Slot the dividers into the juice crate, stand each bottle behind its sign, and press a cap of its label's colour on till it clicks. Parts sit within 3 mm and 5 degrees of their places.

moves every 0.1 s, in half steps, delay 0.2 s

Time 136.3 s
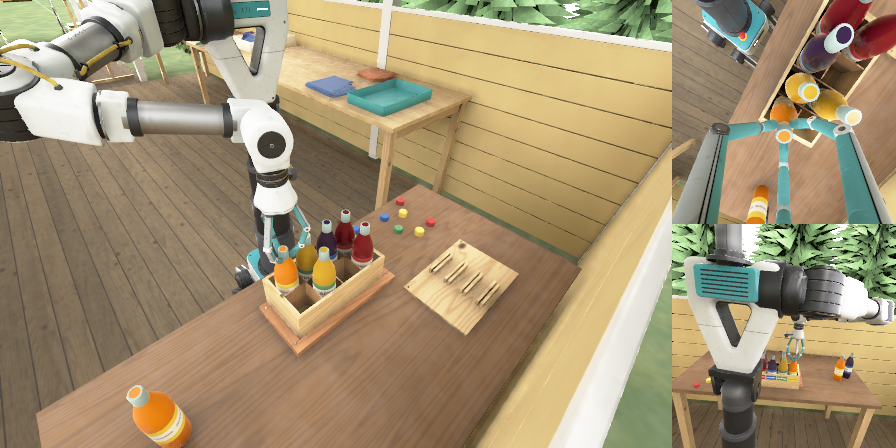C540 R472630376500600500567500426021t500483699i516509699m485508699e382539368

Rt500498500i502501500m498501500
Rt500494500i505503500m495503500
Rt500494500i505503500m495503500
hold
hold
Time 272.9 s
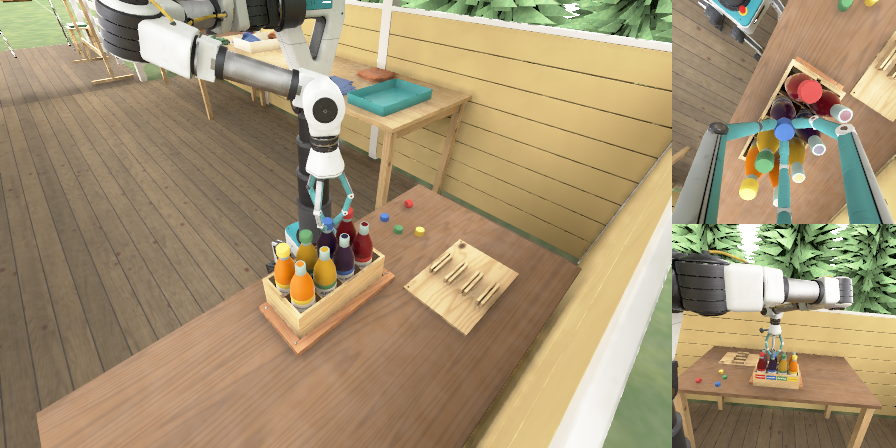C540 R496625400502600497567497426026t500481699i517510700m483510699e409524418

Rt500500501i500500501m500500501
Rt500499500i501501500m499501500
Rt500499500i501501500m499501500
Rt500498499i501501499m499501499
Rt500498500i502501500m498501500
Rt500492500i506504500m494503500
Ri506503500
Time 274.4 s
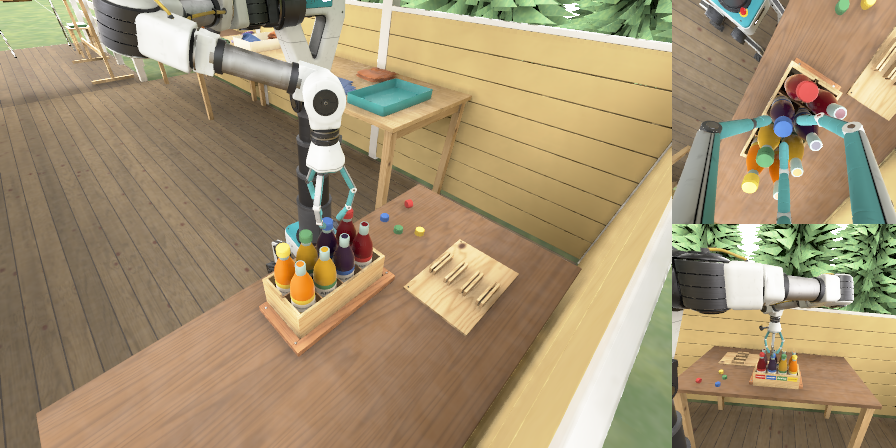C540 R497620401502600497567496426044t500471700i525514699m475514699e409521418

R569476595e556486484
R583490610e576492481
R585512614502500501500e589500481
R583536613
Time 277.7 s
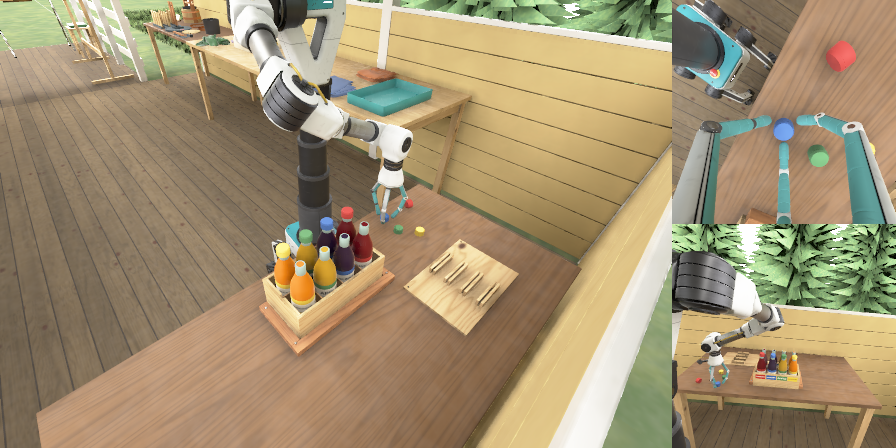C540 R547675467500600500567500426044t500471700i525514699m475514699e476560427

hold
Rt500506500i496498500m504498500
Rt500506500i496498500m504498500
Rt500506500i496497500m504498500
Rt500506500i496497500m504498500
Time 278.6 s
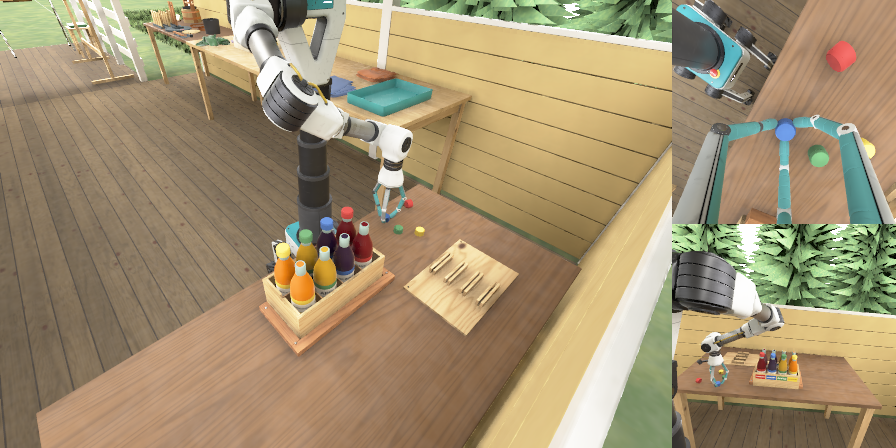C540 R547675467500600500567500426027t500483700i518511700m482511699e476560427

R499486502i474484489
R499462502t500517494m525486490
R496430492i473484489e487454478
R490400480e476434468
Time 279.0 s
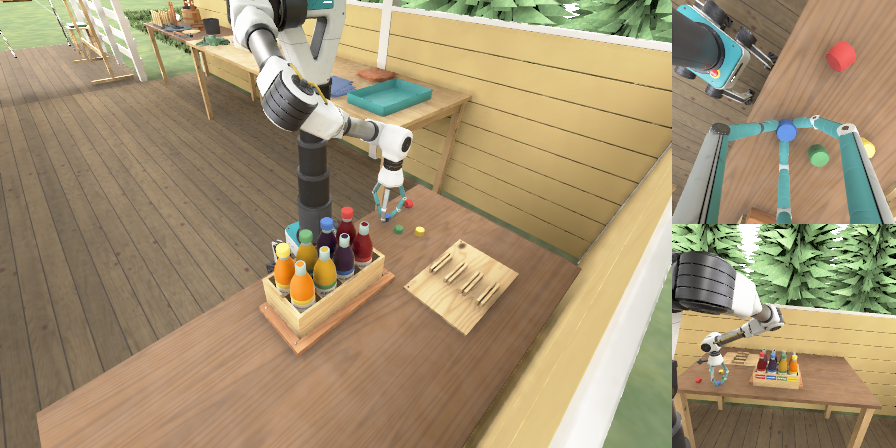C540 R546673467500600500567500426025t500485698i518511699m482510699e475559427

R481384461e462418460
R471380444e445414457
R462386427i473484488m526487489e429414458
R455394415e418420462
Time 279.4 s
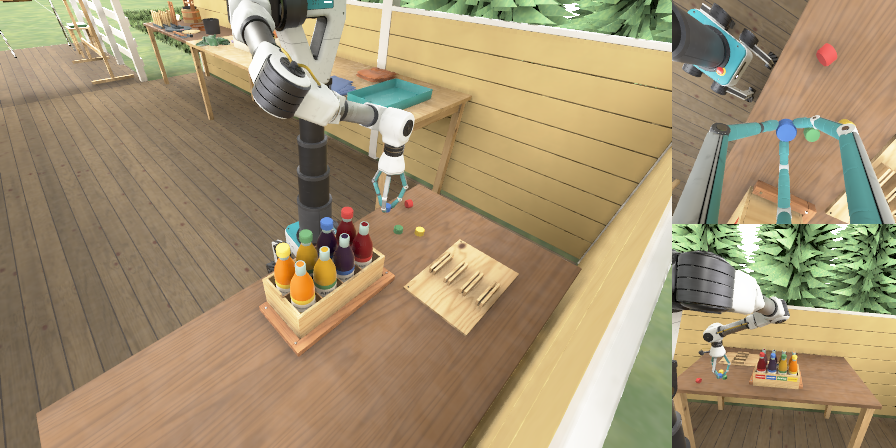C540 R544656462500600500567499426025t500485698i518511699m482510699e470548421

R450402406500500500500e409426468
R448406402e407426474
R447410399
R449410401497500500500
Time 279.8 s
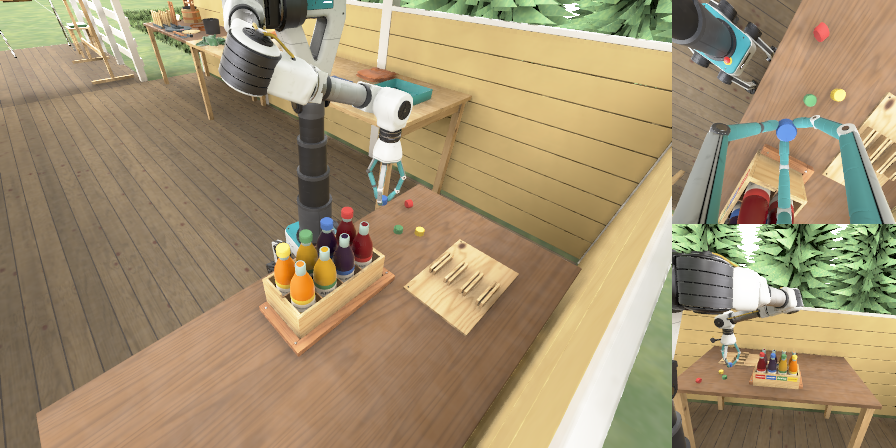C540 R536640446501600500567499426025t500485698i518511699m483511699e455535415

R449410401
R449412401
R445420395498500499500
R443434389498500499500i473485489m526488490e419462505
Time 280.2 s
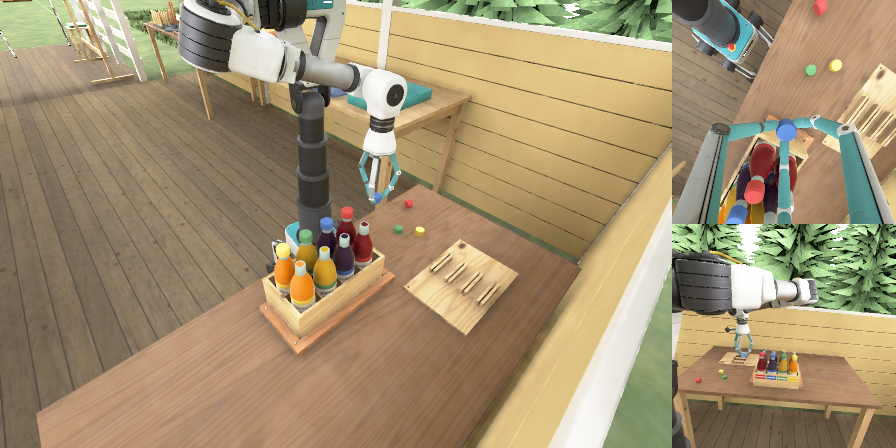C540 R527625429501600499567498426025t500485698i518511699m483511699e441525413

R439452381
R437470377
R438488378497500500500
R439502381
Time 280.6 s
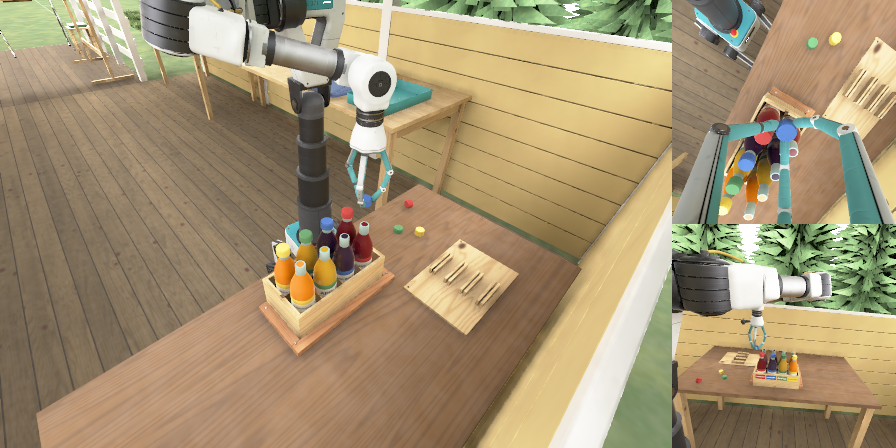C540 R519617412502600499567498426025t500485698i518511699m483511699e430520414

R447512397e464510506
R459520420e479508505
R473520448t500516495i472486489m527488490
hold
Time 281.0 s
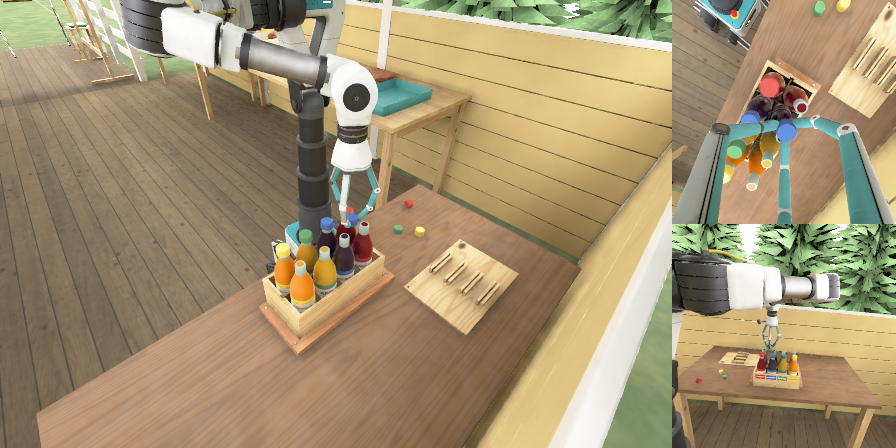C540 R509618391502600498567497426025t500485698i518511699m483511699e421521415

hold
hold
hold
hold
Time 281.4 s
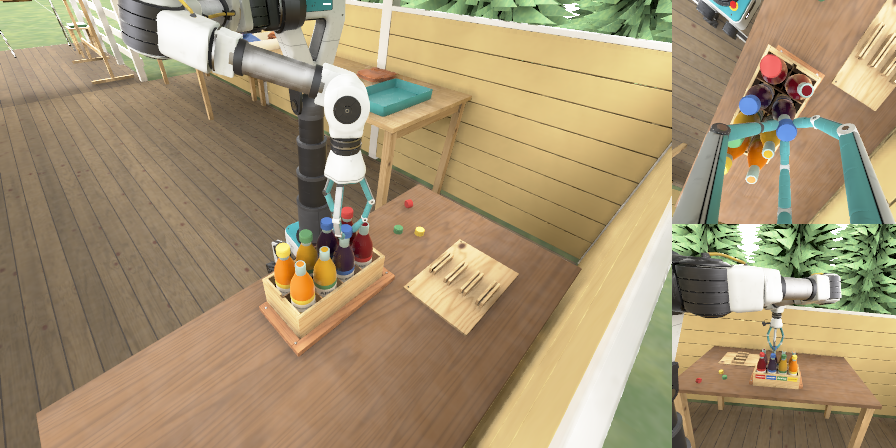C540 R507620388502600498567497426025t500485698i518511699m483511699e421522415

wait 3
Rt500515495i472487488m527488489
hold
hold
R499502504500500497500
R498506506501500496500
R496510505
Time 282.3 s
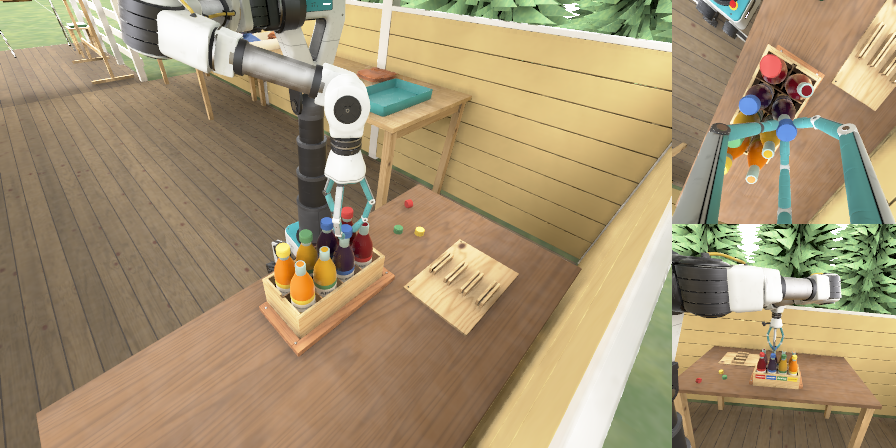C540 R507620388502600497567497426025t500485698i518512699m483511699e421522415

R496512505
R499516504
R500516503
R500516503
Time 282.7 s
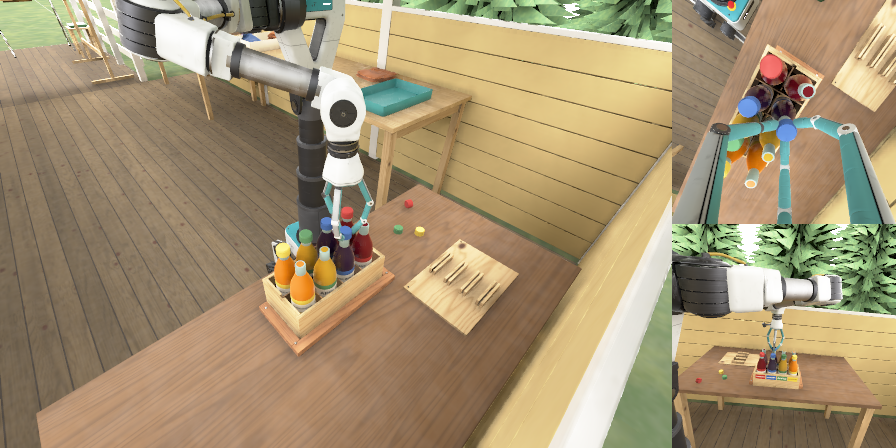C540 R506622388504600498567496426025t500485698i518512699m483511699e419523416

R500514503
R500510503
hold
Ri471487488m528489489
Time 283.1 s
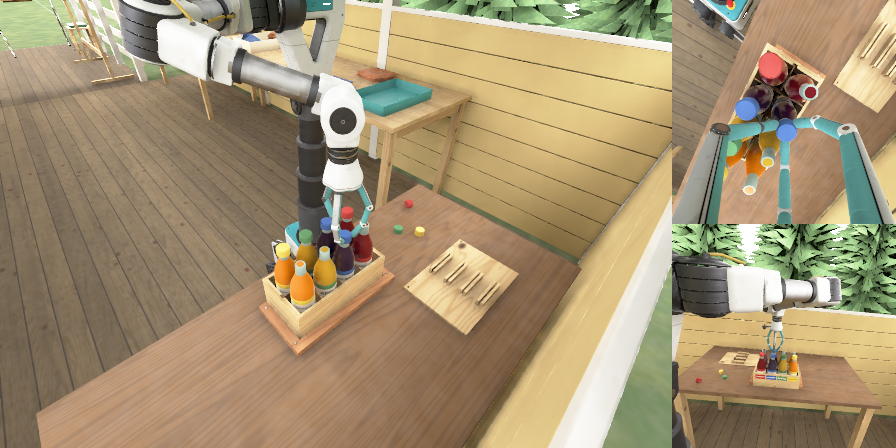C540 R506625388504600498567496426025t500485698i518512699m483511699e420524415

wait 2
Rt500507498i485493495m514494496
Rt500499500i500500501m500500501
Ri501500500m499500500
Rt500499500i501501500m499501500
Rt500499500i501501499m499501499
Rt500498500i502501500m498501500
Rt500497500i502502500m498502500
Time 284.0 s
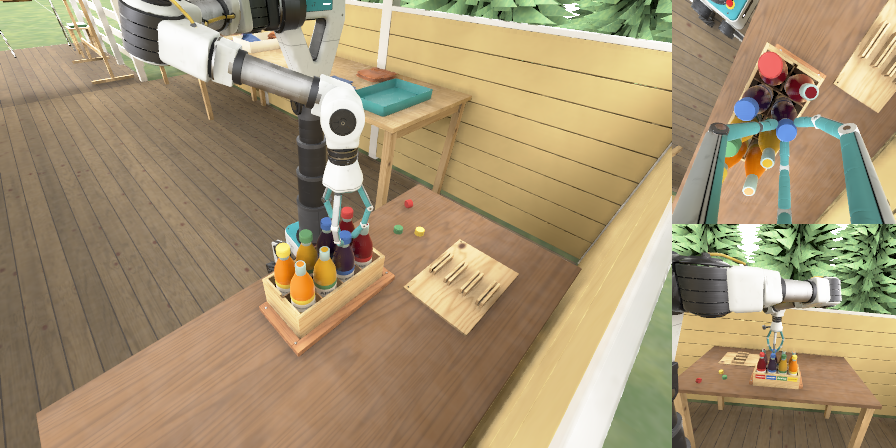C540 R506625388504600498567496426030t500483699i520513700m481512699e420524415

Rt500495500i501501500m498501500
Rt500495500i500499500m500499500
Rt500496501m500499500
R500492503i500499500
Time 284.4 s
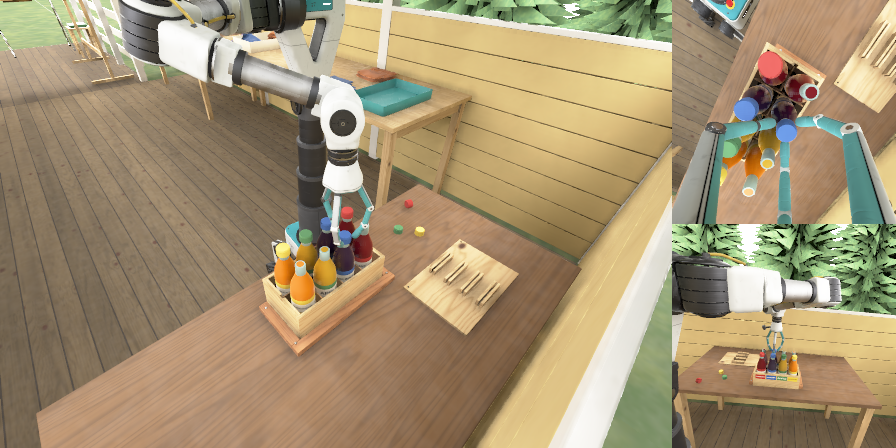C540 R506626388504600498567496426037t500477699i522514699m478514699e420524415

R500486503
R503474502502500501500m499500500
R507464500502500507500
R511464498504500508500
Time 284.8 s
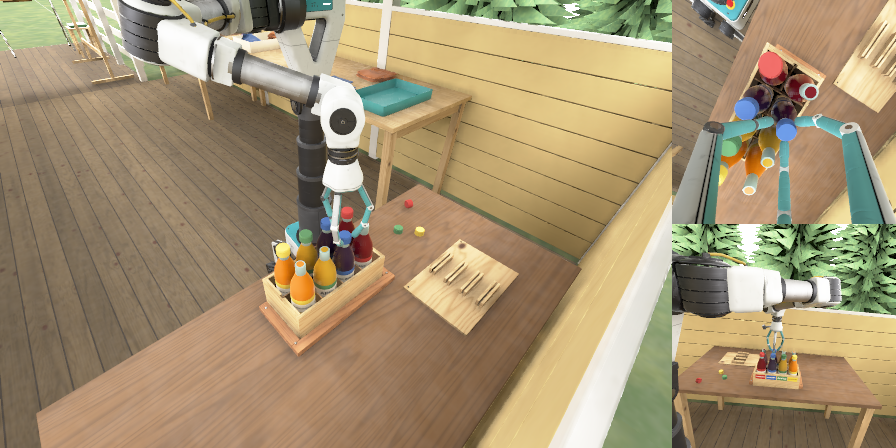C540 R506624388504600498567496426037t500475700i522513699m479513699e420524415

R510474500
hold
hold
hold
